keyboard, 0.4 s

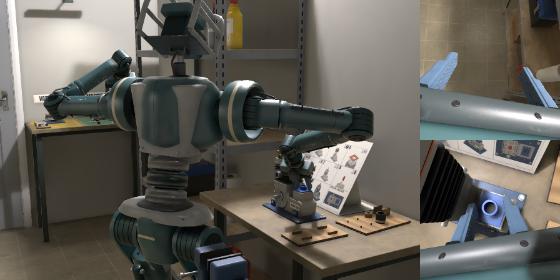R 337 490 1699, 33 80 50, 83 1 -56, 40. L -377 190 2025, -17 74 65, 97 0 25, 95. Base. Camera 612, 0 18 98, 100 1 0

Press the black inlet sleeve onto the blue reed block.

R> d24 r28 s26 e3 z12
